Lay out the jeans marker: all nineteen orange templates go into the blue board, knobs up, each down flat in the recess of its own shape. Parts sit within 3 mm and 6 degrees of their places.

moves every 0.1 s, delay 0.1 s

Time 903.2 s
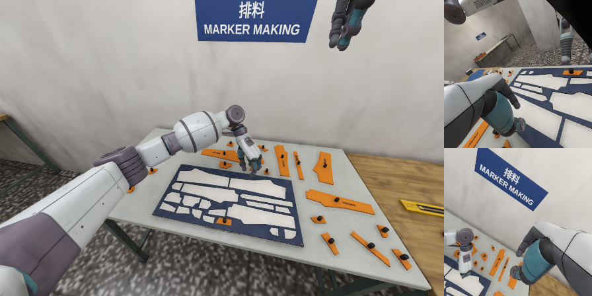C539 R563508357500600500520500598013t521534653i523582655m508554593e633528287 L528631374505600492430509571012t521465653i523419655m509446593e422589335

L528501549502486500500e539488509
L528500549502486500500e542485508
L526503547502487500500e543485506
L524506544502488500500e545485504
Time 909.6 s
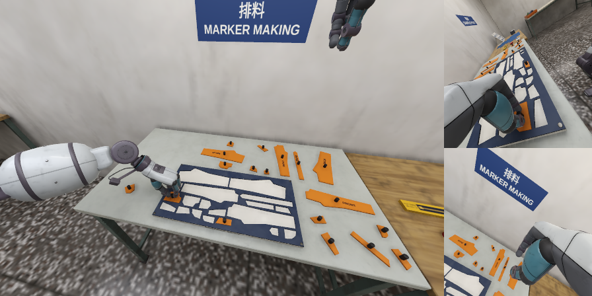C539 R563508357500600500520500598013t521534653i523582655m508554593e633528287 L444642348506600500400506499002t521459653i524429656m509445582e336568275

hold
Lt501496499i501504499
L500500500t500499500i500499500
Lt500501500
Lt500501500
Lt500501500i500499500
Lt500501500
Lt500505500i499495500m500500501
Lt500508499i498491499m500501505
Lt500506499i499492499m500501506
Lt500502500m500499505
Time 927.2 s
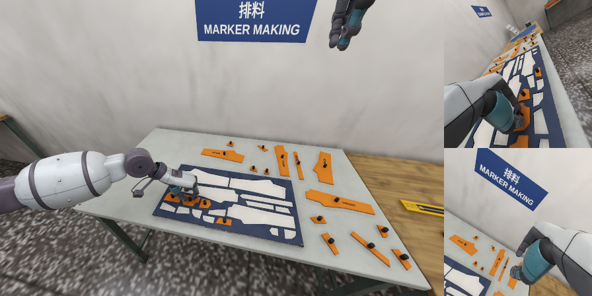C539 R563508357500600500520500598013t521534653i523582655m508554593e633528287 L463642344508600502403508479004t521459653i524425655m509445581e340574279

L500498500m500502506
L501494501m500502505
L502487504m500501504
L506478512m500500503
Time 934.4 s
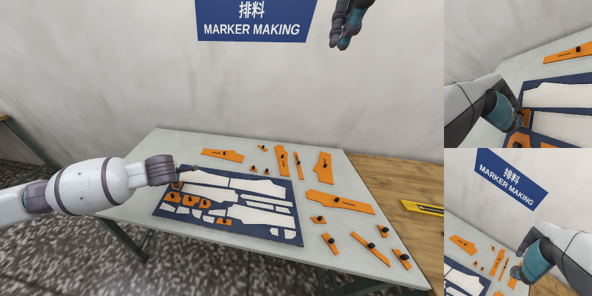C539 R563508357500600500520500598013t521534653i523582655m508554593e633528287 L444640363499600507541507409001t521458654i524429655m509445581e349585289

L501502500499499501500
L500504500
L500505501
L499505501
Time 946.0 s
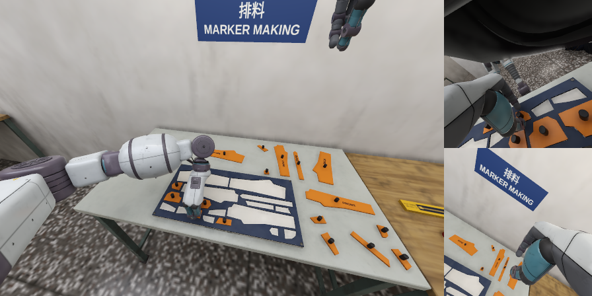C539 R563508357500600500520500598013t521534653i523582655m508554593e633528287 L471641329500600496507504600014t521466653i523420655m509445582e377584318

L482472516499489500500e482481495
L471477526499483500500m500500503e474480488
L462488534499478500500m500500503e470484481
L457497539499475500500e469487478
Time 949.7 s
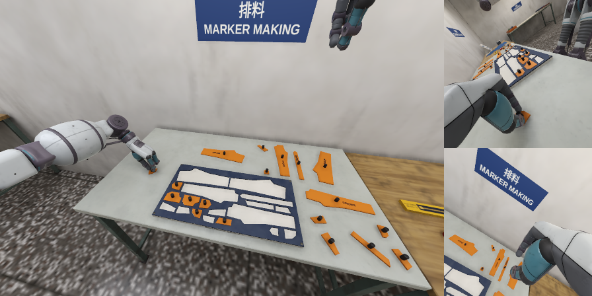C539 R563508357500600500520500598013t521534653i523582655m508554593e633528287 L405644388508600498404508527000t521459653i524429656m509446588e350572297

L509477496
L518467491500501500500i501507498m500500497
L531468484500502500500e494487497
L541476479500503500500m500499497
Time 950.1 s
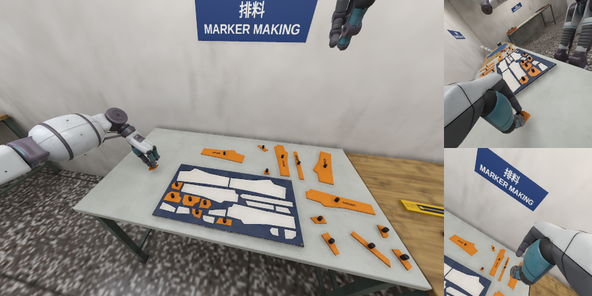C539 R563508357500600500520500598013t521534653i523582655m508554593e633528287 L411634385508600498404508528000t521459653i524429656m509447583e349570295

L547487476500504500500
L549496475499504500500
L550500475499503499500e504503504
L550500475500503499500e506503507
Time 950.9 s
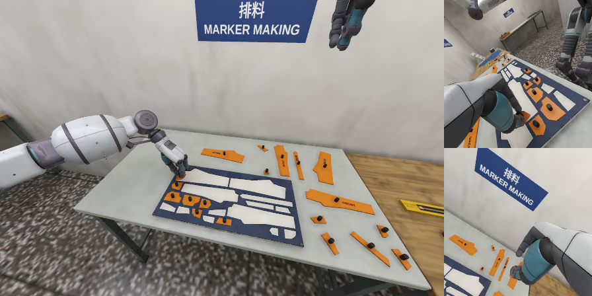C539 R563508357500600500520500598013t521534653i523582655m508554593e633528287 L452629364506600497408507538001t521459653i524429656m509446581e351570298

L550499475499503499500e516509515
L549500475500503499500e517510515
L549499474500504499500e520510517
L549500474500504500500e522510519
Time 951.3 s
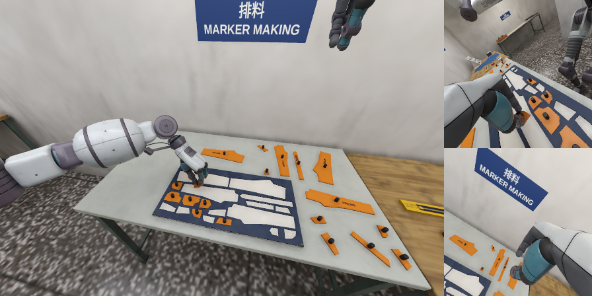C539 R563508357500600500520500598013t521534653i523582655m508554593e633528287 L474629354506600496409507542001t521459653i524429656m509446581e358574305

L550500475500503500500e525510520
L550501474500503499500e528511520
L550499474500503499500e529510520
L549500475500503499500e532511520
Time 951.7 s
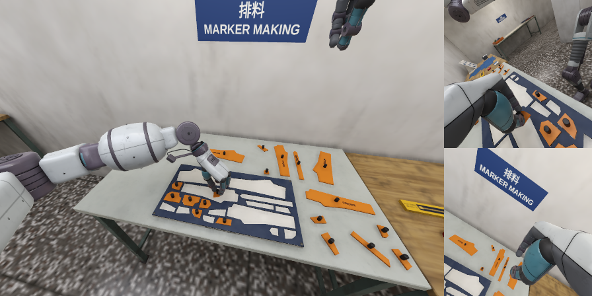C539 R563508357500600500520500598013t521534653i523582655m508554593e633528287 L493629344506600496411507546001t521459653i524429656m509446581e369578313

L550500475500504499500e535511520
L549500474500504499500e537510520
L549500474500503500500e539509520
L550500474500503500500e541509519
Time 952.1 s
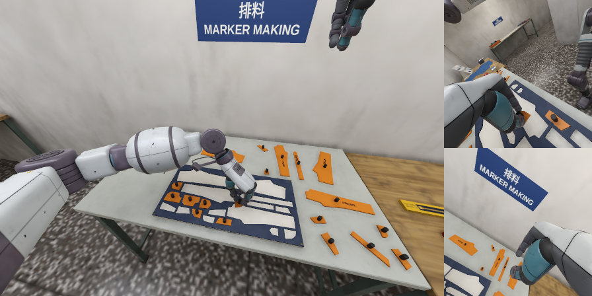C539 R563508357500600500520500598013t521534653i523582655m508554593e633528287 L516630332506600496414507551001t521459653i524429656m509446581e384582323

L550499475500503499500e544510517
L549500474500503499500e545508516
L549500474500503499500e547507514
L549501475500503499500e548507512
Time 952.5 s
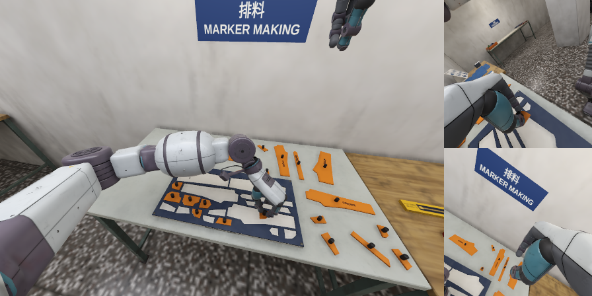C539 R563508357500600500520500598013t521534653i523582655m508554593e633528287 L538630321505600495417507555001t521459653i524429656m509446581e402586331

L545508477500503499500e545510508
L538515480500503499500e539512504
L525519486
L513521492500501499500
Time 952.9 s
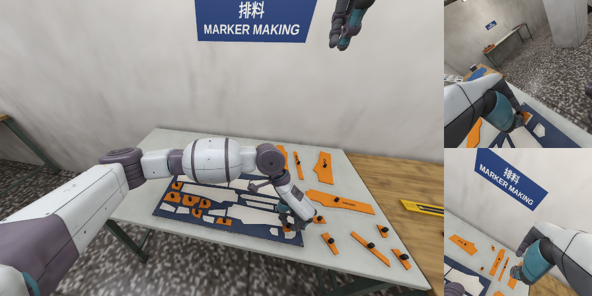C539 R563508357500600500520500598013t521534653i523582655m508554593e633528287 L556634312505600495419507559001t521459653i524429656m509446581e422590335

L505517497
L501510500
hold
hold
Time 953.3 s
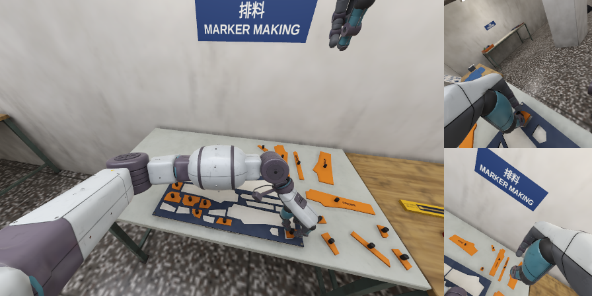C539 R563508357500600500520500598013t521534653i523582655m508554593e633528287 L558640311506600494420508559001t521459653i524429656m509446581e426594333

hold
L499501500
L499502501499501500500
L500504501
L501504500
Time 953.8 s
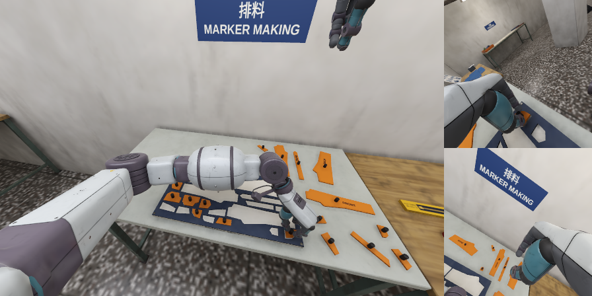C539 R563508357500600500520500598013t521534653i523582655m508554593e633528287 L558640311506600494420508559001t521459653i524429656m509446581e425594333

L500505500
L500504500
hold
hold
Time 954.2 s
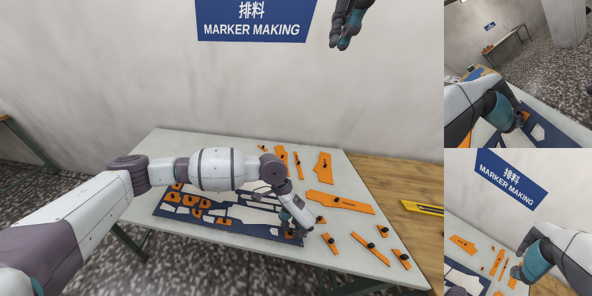C539 R563508357500600500520500598013t521534653i523582655m508554593e633528287 L558642311506600493420509560001t521459653i524429656m509446581e425595333

hold
Lt500497499i500504499
L500500500t501500500i500501500
Lt500501500i500499500
hold
Lt500501500i500499500
Lt500501500i500499500
Lt500505500i499495500m500500501
Lt500508500i499490499m500502504
Lt500506500i499491499m500503505
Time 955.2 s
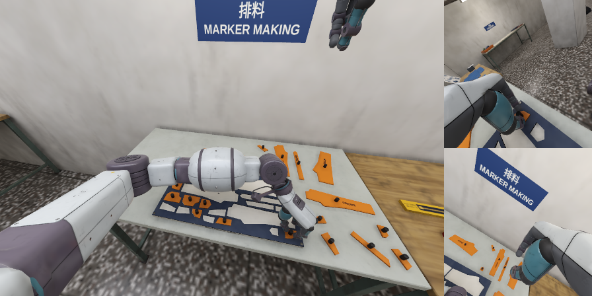C539 R563508357500600500520500598013t521534653i523582655m508554593e633528287 L558642311506600494420509560007t521463654i524425656m509446582e425595333

Lt500502500m500500507
Li500499500m500499506
R501501499 L500499500t500498500
R502503498500499500500e505498494 L500498500m499500503
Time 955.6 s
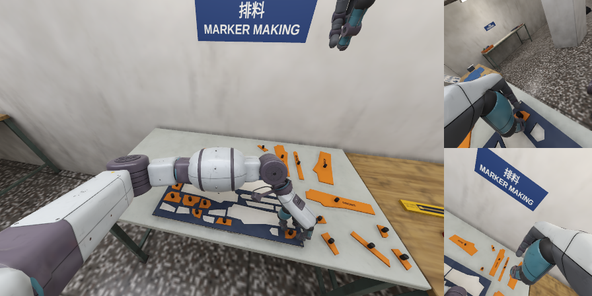C539 R563508357500600500520500598013t521534653i523582655m508554593e633528287 L558642311506600494420509560014t521467654i523418655m509447590e425595333

R507509495500497500500e515498483 L500496500m499499502
R515517489500494500500e527497467 L500492500m500499502
R523527483501492500500e537504453 L498488501
R528533477501490501500e539514447 L496483505
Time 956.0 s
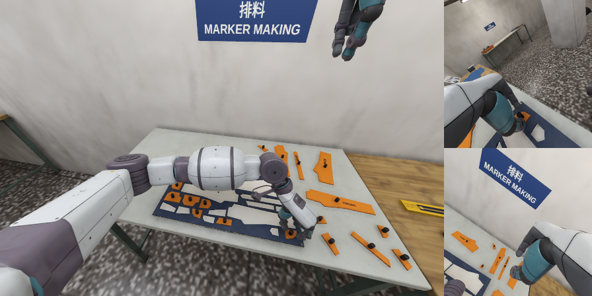C539 R568514354501600500514500599013t521534653i523582655m508554593e640528280 L558640311506600494420509560013t521465654i523419655m509446592e426595333

R530543476500488501500e535529449 L487486508
R530541477501488501500e531530447 L477482519
R530543478501488501500e528528443 L467483526
R529542477500488500500 L461484530
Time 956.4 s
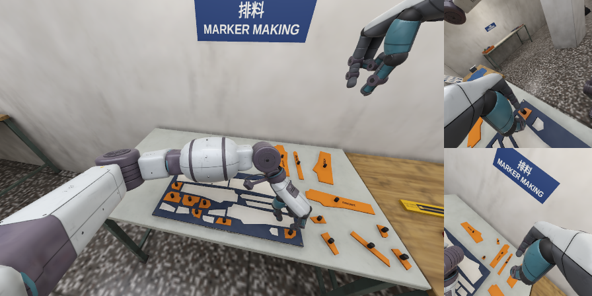C539 R580531345500600502497498600013t521534653i523582655m508554593e654537258 L550633317506600494420508560013t521465654i523419655m509446592e420591334

R530543476500488500500 L458484530e464486496
R530541476501488501500 L458483532e465484495
R531542476500488501500 L458483532e467485493
R531542476500488501500 L458484532e469486493
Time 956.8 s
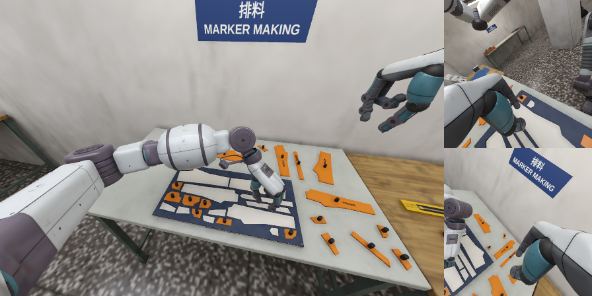C539 R593549335500600503479497598013t521534653i523582655m508554593e664546232 L533625330507600494420509560013t521465654i523419655m509446592e404584332

R530542477500488501500 L458483533e471486493
R529542477500489501500 L458485532500500501500e473487492
R530541477501489501500 L459483532e475486492
R530542477501488501500 L459484532e477486492
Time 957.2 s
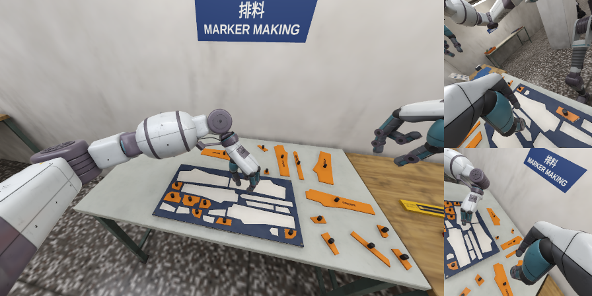C539 R606567325499600504462496593013t521534653i523582655m508554593e667546205 L515618343507600494420509560013t521465654i523419655m509446592e391579328

R531542477500488501500 L458484532e479487492
R531542478500488500500 L458484533e481487493
R530543478500488500500 L458487533e483489493
R530542477501488501500 L459491532e485491493
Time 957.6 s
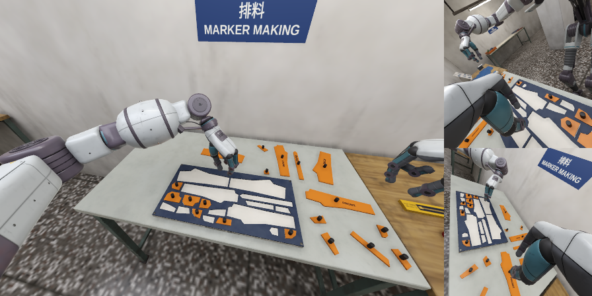C539 R619585315498600505446495584013t521534653i523582655m508554593e665539185 L497611357507600494420509560013t521465654i523419655m509446592e381573325

R530541477501489501500 L459495532500499501500e487492494
R530542477500489500500 L459498532e488493494
R530542478500488500500 L458500532e491494495
R531542478500488500500 L459500532e493494496
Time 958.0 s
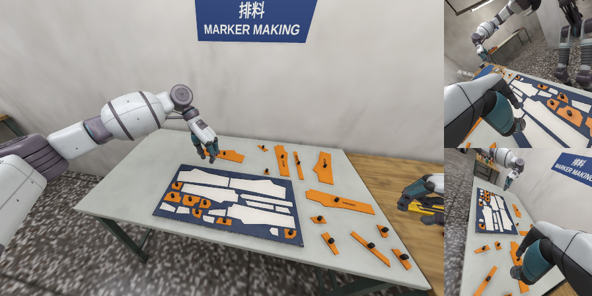C539 R632603305496600505433493574013t521534653i523582655m508554593e663535175 L479608370507600494420509559013t521465654i523419655m509446592e375570321

R530543478500488500500 L459501532e495495498
R527542480500489500500 L458501532e497495500
R521541484500491500500 L459501532e499495501
R514541489500494500500 L459501532e501494502
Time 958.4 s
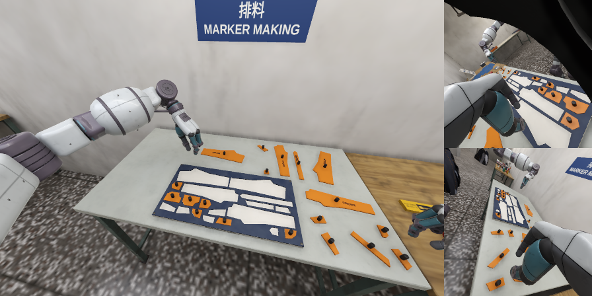C539 R644621296494600505422492562013t521534653i523582655m508554593e662535174 L461608384507600494420509559013t521465654i523419655m509446592e372568320

R507539495 L459501532
R503533499 L459501532
R500524499 L459501532
R500513500 L459501532501500502500e510491508
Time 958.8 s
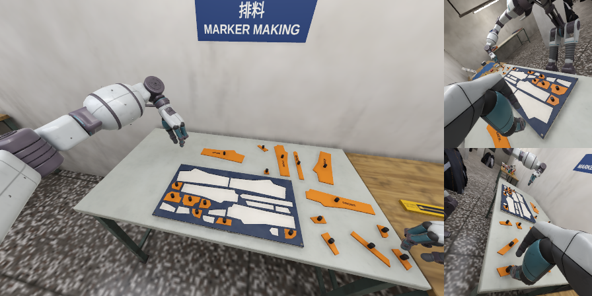C539 R646635294493600505419492559013t521534653i523582655m508554593e663538178 L445608395507600494420510559013t521465654i523419655m509446592e374566321

R500506500 L462500529e512490510
R500502500 L468500525e513492509
L477501518e512494509
L486501511
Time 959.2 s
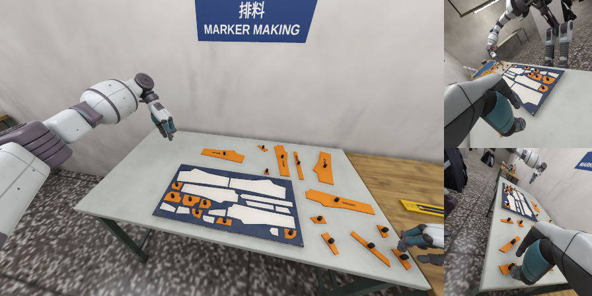C539 R647639294494600505419492559013t521534653i523582655m508554593e664539179 L427608409507600495420509559013t521465654i523419655m509446592e379563325

L494501506
hold
hold
hold
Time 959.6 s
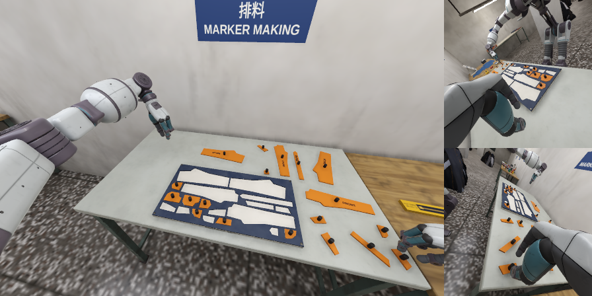C539 R647639294494600505419492559013t521534653i523582655m508554593e664539179 L425609411506600495420508559013t521465654i523419655m509446592e381562327

hold
R500504500
R501508500t500503500i500497500
R501512500t500506500i500494500
R500514500t500506500
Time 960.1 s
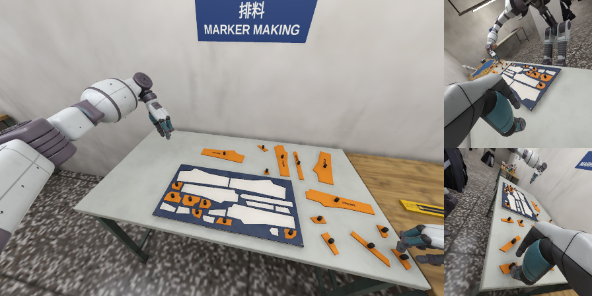C539 R647641294494600505419492559012t521535653i523581655m508554593e664540180 L425609411506600495420508559013t521465654i523419655m509446592e381562327

R500512500t500505500i501494500
R500508500t500505500i501494500
Rt500505500i501494500
Rt500500499i500498500
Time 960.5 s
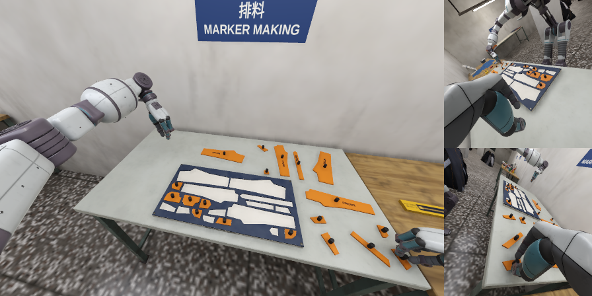C539 R647646294494600505419492559002t522541653i524574655m508554593e664541181 L425609411506600495420508559013t521465654i523419655m509446592e381562327

Rt500503498i500496498m500500499
R500501500t501506498i501493497m500499496
Ri501494498
Rm500500496
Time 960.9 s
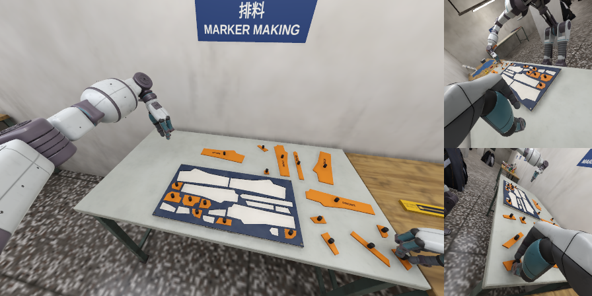C539 R647646294494600505419492559001t521542653i524572655m508554591e664541181 L425609411506600495419508559013t521465654i523419655m509446592e381562327

R500499500m500500496
R499494500m500500496
R497488501500499500500m500500496
R489475506500495500500
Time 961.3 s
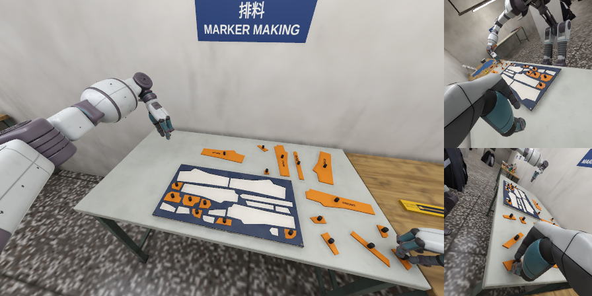C539 R646645294494600505419492559000t521542653i524572655m509554586e664541181 L425609411506600495419508559013t521465654i523419655m509446592e381562327

R479465511500490500500m500500497
R465468517500484500500
R454479522499479500500m500501498
R447491526499477500500
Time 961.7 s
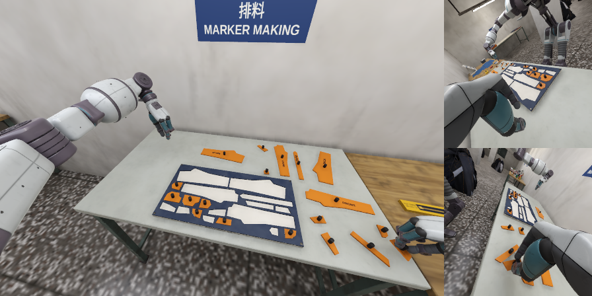C539 R640634297494600505414492550000t521542653i524572655m509554583e665541183 L425609411506600495420508559013t521465654i523419655m509446592e381562327

R447498527500476500500
R446500526500476500500e502528553
R446500526500476500500e499526557
R446499526500476500500
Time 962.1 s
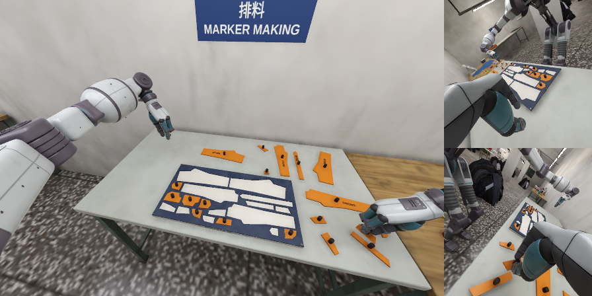C539 R615631309493600502401493514001t521542653i524572655m509555581e666553202 L425609411506600495420508559013t521465654i523419655m509446592e381562327

R446500525499476500500
R446500526500477500500
R445500526500477500500e482521567
R446500526500476499500e478518567
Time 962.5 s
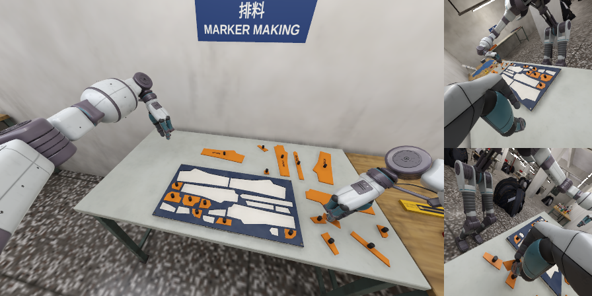C539 R592630320493600499403493478001t521542653i524572655m509555581e663564229 L425609411506600495420508559013t521465654i523419655m509446592e381562327

R447501526500476499500e473517567
R450507524500478500500e470517562
R455513521500481500500e469515554 L500500500
R468520514500487500500
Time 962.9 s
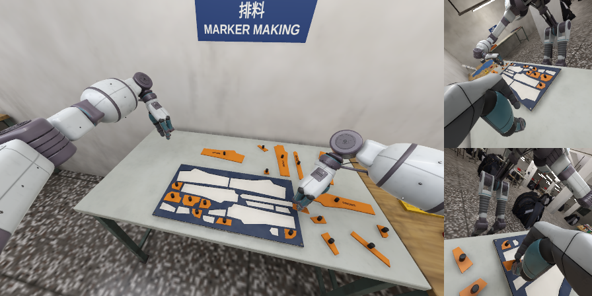C539 R569631330494600497416493446001t521542653i524572655m509555581e651572257 L425609411506600495420508559013t521465654i523419655m509446592e381562327

R482521508501492500500
R494518502
R499510500
R501504500
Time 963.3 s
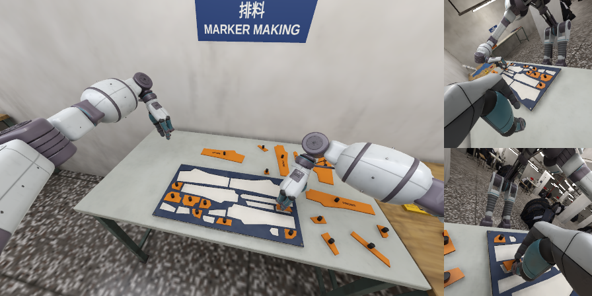C539 R560640334495600496424493435001t521542653i524572655m509555581e643577268 L425609411506600495420508559013t521465654i523419655m509446592e381562327

hold
hold
R500500500
hold
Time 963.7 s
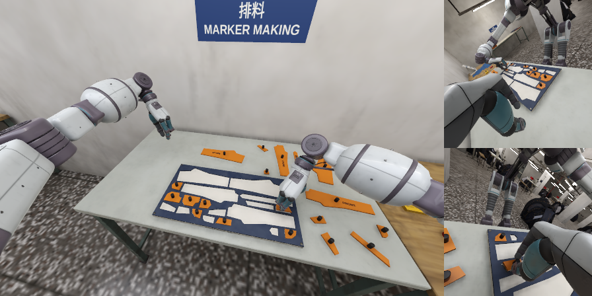C539 R560641335495600496424494435001t521542653i524572655m509555581e643578268 L425609411506600495420508559013t521465654i523419655m509446592e381562327

R500501500
R500502500
R500504500499500500500
R500505501
R500505501
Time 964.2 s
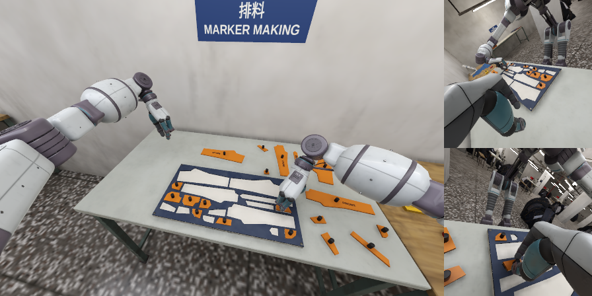C539 R560642335495600496424493435001t521542653i524572655m509555581e643578268 L425609411506600495419508559013t521465654i523419655m509446592e381562327

R500504500
hold
hold
hold
